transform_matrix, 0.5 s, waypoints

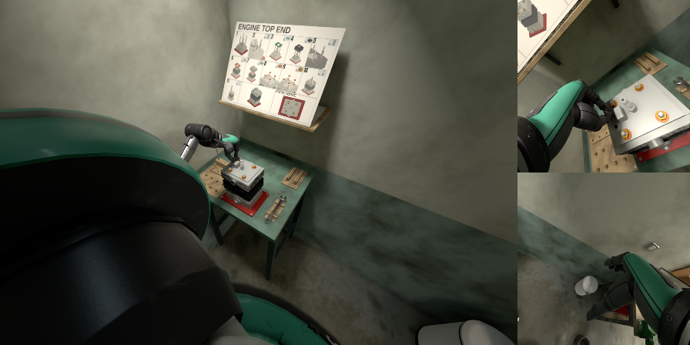R 378 -439 533, 0 0 -100, 100 0 0, 96, tips 15 -12 123, 21 106 124, 4 106 125, -13 107 122, -28 104 102. L 396 511 210, 10 2 -99, -98 -16 -10, 0, tips 16 -36 124, 17 -52 126, 7 -45 62, -10 -43 56, -22 -42 51. Base. Head 43 45. Camera 60 56 680, 52 48 -71, 68 -73 0
right matrix: 0.000 1.000 0.000 0.378 1.000 0.000 0.000 -0.439 0.000 0.000 -1.000 0.533; gripper: 0.096; thumb: 0.015 -0.012 0.123; index: 0.021 0.106 0.124; middle: 0.004 0.106 0.125; ring: -0.013 0.107 0.122; little: -0.028 0.104 0.102
left matrix: 0.156 -0.982 0.102 0.396 -0.988 -0.155 0.016 0.511 0.000 -0.103 -0.995 0.210; gripper: 0.000; thumb: 0.016 -0.036 0.124; index: 0.017 -0.052 0.126; middle: 0.007 -0.045 0.062; ring: -0.010 -0.043 0.056; little: -0.022 -0.042 0.051
base: 0.000 0.000 0.000
head: 0.751 0.784

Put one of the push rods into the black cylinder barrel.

right matrix: 0.000 1.000 0.000 0.378 1.000 0.000 0.000 -0.440 0.000 0.000 -1.000 0.533
left matrix: 0.157 -0.982 0.103 0.397 -0.988 -0.156 0.017 0.511 0.000 -0.104 -0.995 0.203; thumb: 0.016 -0.039 0.123; index: 0.017 -0.049 0.125; middle: 0.007 -0.044 0.063; ring: -0.011 -0.043 0.055; little: -0.021 -0.041 0.052
